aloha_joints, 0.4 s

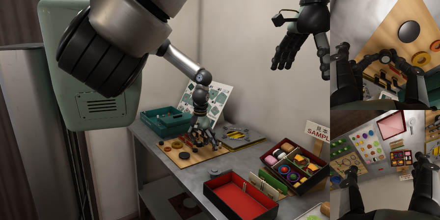R joints 140 13 -126 88 -71 49 67, 550 -104 1333, 0 0 -100, 0 100 0, 126, tips 0 -75 145, 23 74 147, 0 74 147, -23 74 147. L joints 83 55 -114 111 -63 -14 108, 430 289 923, 1 0 -100, -81 59 -1, 24, tips 0 23 144, 23 -83 143, 0 -19 145, -23 -79 144. Torso joints 888. Base. Camera 99 -581 1432, 18 92 -34, 98 -20 -3
[1.447, 0.957, -1.984, 1.936, -1.099, -0.250, 1.877, 0.19, 0.000, 0.023, 0.144, 0.023, -0.083, 0.143, 0.000, -0.019, 0.145, -0.023, -0.079, 0.144, 2.446, 0.229, -2.205, 1.535, -1.242, 0.855, 1.169, 1.00, 0.000, -0.075, 0.145, 0.023, 0.074, 0.147, 0.000, 0.074, 0.147, -0.023, 0.074, 0.147, 0.888, 0.000, 0.000, 0.000]

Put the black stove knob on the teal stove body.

[1.516, 1.265, -2.000, 2.064, -1.165, -0.251, 1.547, 0.08, 0.000, -0.001, 0.135, 0.023, -0.082, 0.143, 0.000, 0.013, 0.130, -0.023, -0.078, 0.145, 2.446, 0.229, -2.206, 1.533, -1.243, 0.856, 1.167, 1.00, 0.000, -0.075, 0.145, 0.023, 0.074, 0.147, 0.000, 0.074, 0.147, -0.023, 0.074, 0.147, 0.888, 0.000, 0.000, 0.000]
